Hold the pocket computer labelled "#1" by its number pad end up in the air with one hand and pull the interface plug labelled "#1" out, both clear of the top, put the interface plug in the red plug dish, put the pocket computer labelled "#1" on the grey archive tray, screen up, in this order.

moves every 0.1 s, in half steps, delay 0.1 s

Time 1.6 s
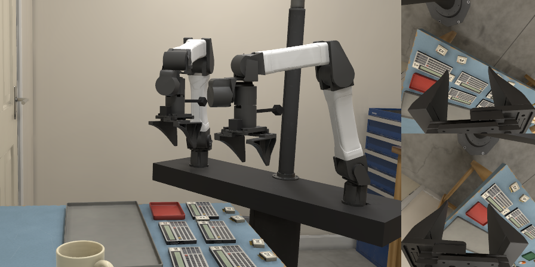C508 R491563624499600500572500431075 L540564574499600500572501430075

hold
R501504496498496500500 L498500498500504502500
R503510492496492502500 L491502495500510504500
R508520481490482503500 L482504488501520508500
R512530470487472506500 L473504481501530512500
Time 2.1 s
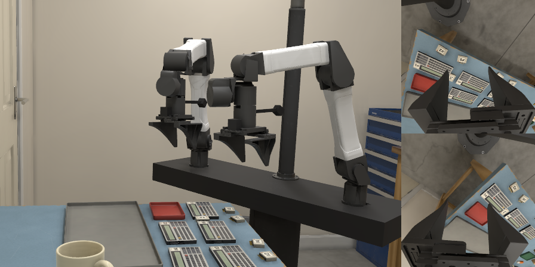C508 R492565622499600497576499435075 L538564573497600501567502426075

R514536464483466508500 L469506478502536514500
R513538462481462508500 L467506478502540514500
R515538462481462508500 L465506476502540516500
R515538460481462508500 L465504476502542516481
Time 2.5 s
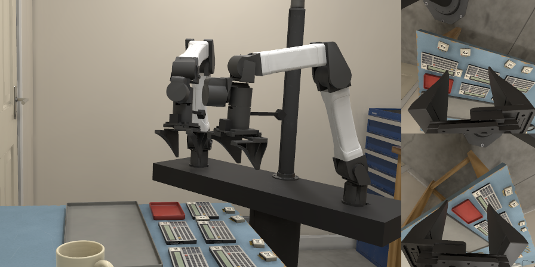C508 R495572615496599485589497454075 L533565569488599503547508412075

R515540460481462508500 L465506476502542516500
R515540460481460508500 L465506476502542516500
R515540460481462508500 L465506476502540516500
R517542460481462508500 L465506476502540516500
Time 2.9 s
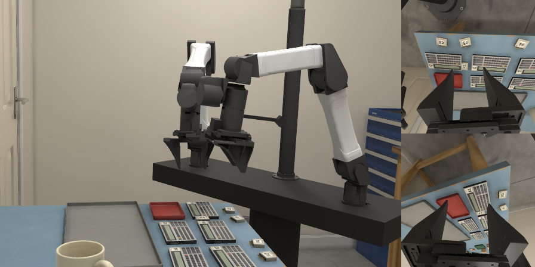C508 R498580608497596472597497478075 L526566564480598509521513403056

R517542460481462508500 L465506476502542516500
R519540461481460508500 L465506476504542516500
R518544464483464506500 L465506476504542516500
R514548470485470506500 L467506478502540516500
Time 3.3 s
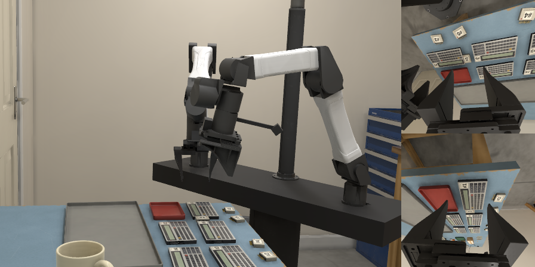C508 R501587601500592460600501502075 L520567560474595516493515401056

R511548478490478503500 L471506481501534512500
R506540487494488503500 L478506487501526510500
R503528494 L487504494501516506500
R502516498
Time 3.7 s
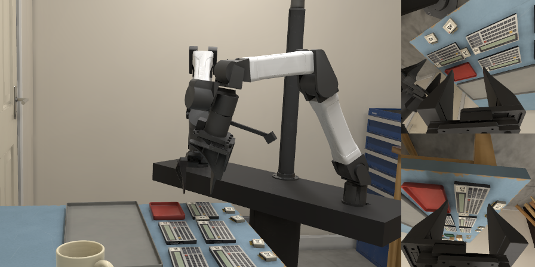C508 R502594598502590456599503511075 L516568557471593521475514404056

L498500498
hold
R500502500
R503510506500498498500
R505524511500496496500
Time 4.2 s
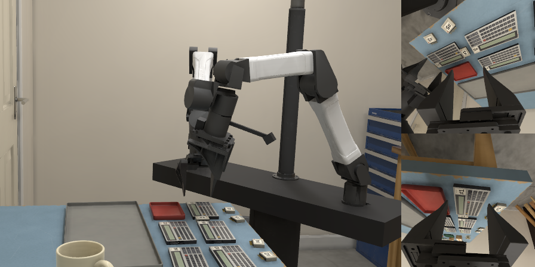C508 R502596598502590456599503511075 L515568557471593522474514404056

R506530513
R505526505
R502522502
R502518500
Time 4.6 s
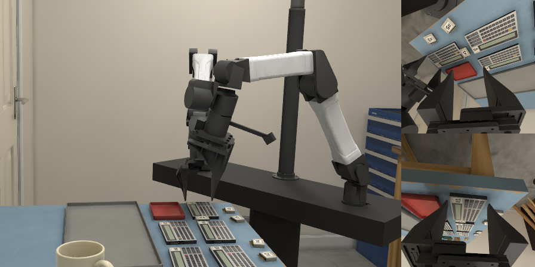C508 R503600600504590456599502512075 L515568557471593522474514404056

R502514500
hold
hold
hold
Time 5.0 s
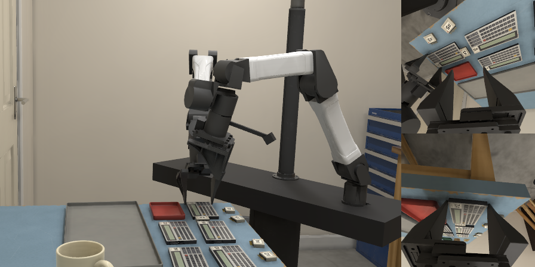C508 R503602600504590456599502512075 L515568557471593522474514404056

R500502498500498500460
R500502498500498500460
R502502498500498500460
R502502500500500500490
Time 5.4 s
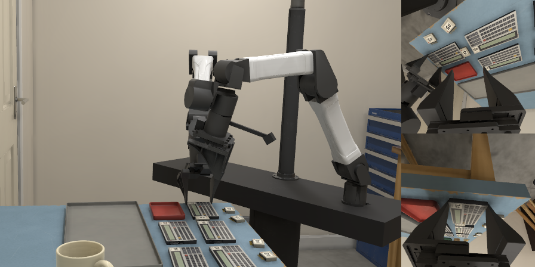C508 R503602600504590456599502513069 L515568557471593522474514404056

R500496500500500500490 L500502502502502500500
R498476500500498498490 L499502504502508502500
R498452498500494498500 L499502506500514504500
R493424495500480498500 L497506508501524508500
R487412492500466498500 L497508510501532512500
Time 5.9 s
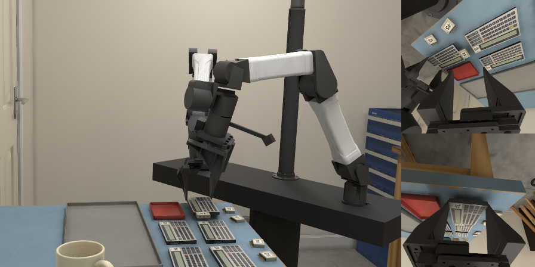C508 R502595601506591458599501517069 L515568558471592524466514407056

R485420494500462496500 L494506513500538516500
R487438494498468496500 L492504515500540516500
R493462495498480498500 L492504515500540516500
L494504515500540516500
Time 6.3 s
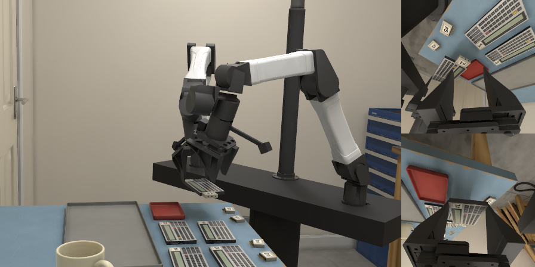C508 R500584601515591461593500536069 L514570560469590532443510418056

L494504515500540516500
L494506515500542516500
L492506515500542516500
L494504517500540516500
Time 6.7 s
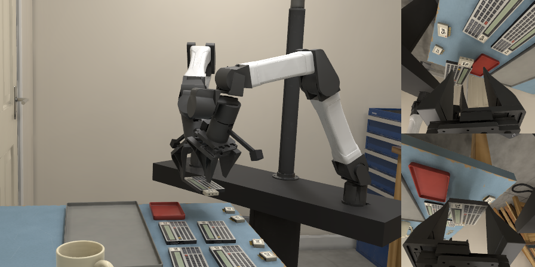C508 R500584601515591462593500537069 L513571563470587540423503436056

L496504517500538514500
L498506514501536512500
L498504512501530510500
L499504510501522508500
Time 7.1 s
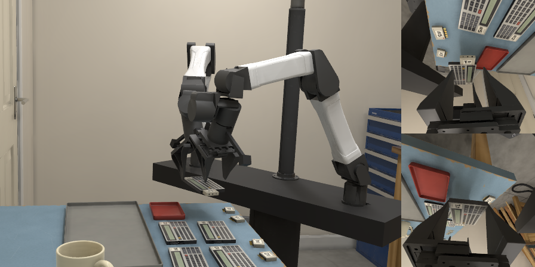C508 R500584601515591462593500537069 L512572565473584546411496456056

L499502506
hold
hold
L507492505501490508500
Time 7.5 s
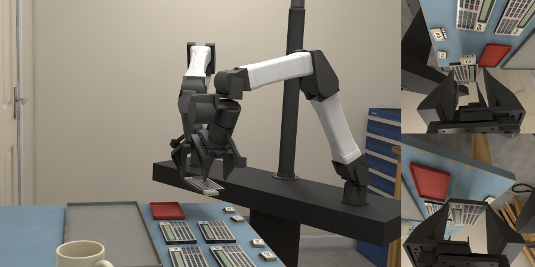C508 R500584601515591462593500537069 L512572566474584547409494460056

L511482507502480516500
L513474506501472522500
L513472504501470524500
L514472502501468524500
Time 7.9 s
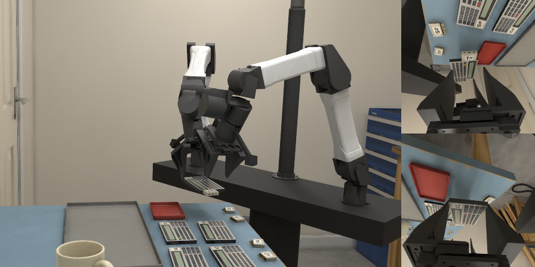C508 R500584601515591462593500537069 L515569566457580542417484446056

L514472502501468522500
L514472502501470522500
L514472500501470522500
L514472502499468524500
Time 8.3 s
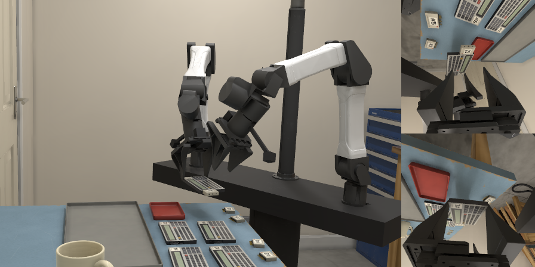C508 R500584601515591462593500537069 L518564567439572532433474431056

L516472500499468524500
L516472500499468522500
L514472500501468522500
L514470500501468522500
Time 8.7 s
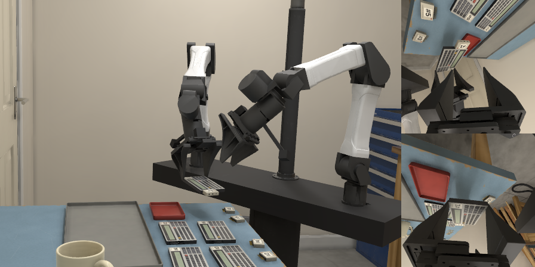C508 R500584601515591462593500537069 L521558567424563517453465419056

L516470500501468524500
L516470500499468524500
L516474500499470522500
L508490501500480514500
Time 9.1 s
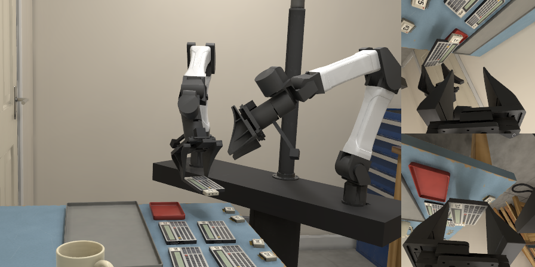C508 R500584601515591462593500537069 L524553567414551501476460412056

L502508504
L497518504502498502500
L497520504
hold
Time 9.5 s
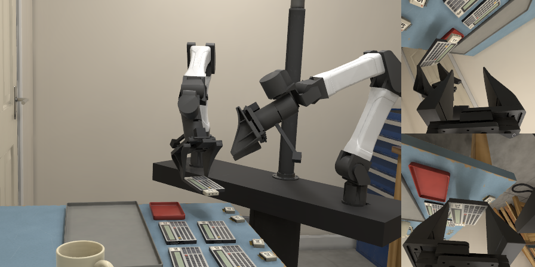C508 R500584601515591462593500537069 L524555568413549498480460411056

L498506500500500500500
hold
hold
L496502499500506498500
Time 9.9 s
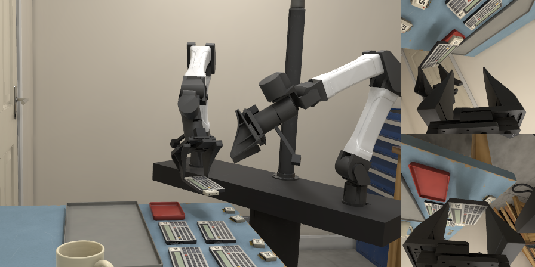C508 R500584601515591462593500537069 L524557568413549498479460411056

L492508499501512492500
L486516500500522486500
L484522498499530478500
L482526498499536476500
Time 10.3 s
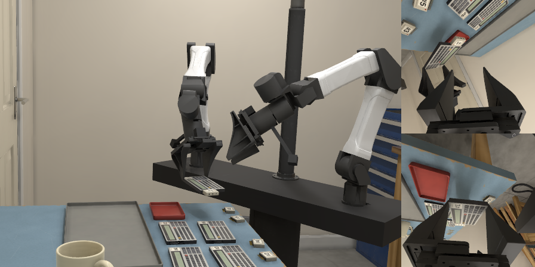C508 R500584601515591462593500537069 L522559568417556508466462414056

L482528498501538474500
L482530498501538474500
L484530500501538474500
L484530500501538474500
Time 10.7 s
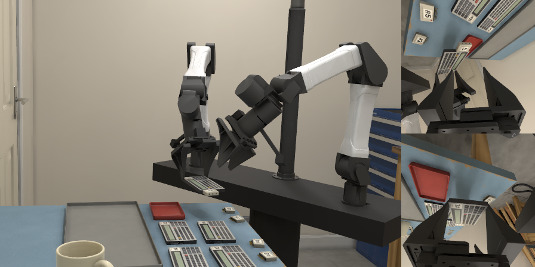C508 R500584601515591462593500537069 L518564567432568527440470426056

L484530500501538474500
L484528498501540474500
L486528498501540474500
L486526498501538474500
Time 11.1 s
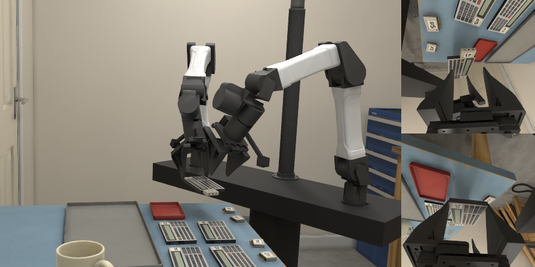C508 R500584601515591462593500537069 L514569567453578541419481444056

L486526498501536476500
L490522497502528480500
L494516499500520484500
L498508500501512490500
